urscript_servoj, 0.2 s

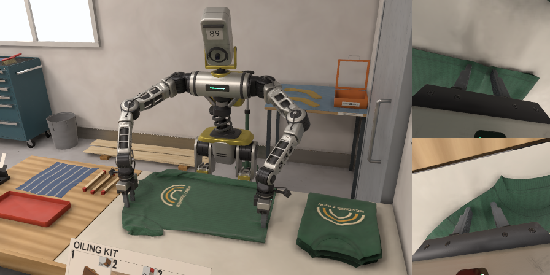R joints 74 36 -108 58 -87 60 -68, 528 -299 814, 0 0 -100, -100 -3 0, 43. L joints 74 40 -109 64 -89 59 118, 511 308 815, 0 0 -100, 100 3 0, 43. Torso joints 487. Base. Camera 1728 499 1729, -86 -30 -40, -31 95 -4
servoj([1.2913, 0.6231, -1.8822, 1.0140, -1.5214, 1.0479, -1.1849]) # right
rq_move(155) # right
servoj([1.2991, 0.6946, -1.8954, 1.1179, -1.5500, 1.0303, 2.0582]) # left
rq_move(154) # left
set_torso([0.487])
set_base([0.000, 0.000, 0.0000])

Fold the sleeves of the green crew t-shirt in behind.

servoj([1.2810, 0.6157, -1.8814, 0.9996, -1.5213, 1.0404, -1.1914]) # right
rq_move(156) # right
servoj([1.2914, 0.6880, -1.8954, 1.1055, -1.5480, 1.0251, 2.0521]) # left
rq_move(155) # left
